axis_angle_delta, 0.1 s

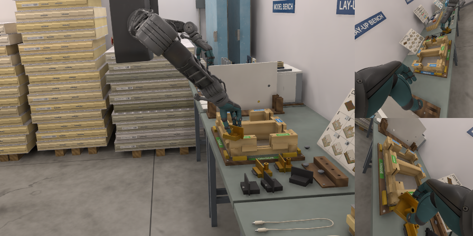R 358 -349 171, 12 -17 -98, 79 61 -1, 33, tips 15 23 124, 24 71 126, 6 71 125, -10 43 55. L 412 334 344, 0 0 -100, -64 77 0, 53, tips 15 -13 124, 23 -80 125, 6 -81 126, -10 -40 66. Base. Camera -64 -1671 657, 14 94 -30, 98 -16 -6

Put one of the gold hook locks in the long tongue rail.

right position: 0.8 3.8 0.1; rotation: 0.03 -0.02 1.00 15.5; gripper: 1.8; thumb: 0.1 1.9 -0.5; index: -0.1 -1.1 -0.2; middle: 0.0 -0.9 -0.3; ring: 0.0 -0.1 0.1
left position: 0.0 0.0 0.0; gripper: 5.2; thumb: 0.0 0.0 0.0; index: 0.0 0.0 0.0; middle: 0.0 0.0 0.0; ring: 0.0 0.0 0.0
base: 0.0 0.0 0.0
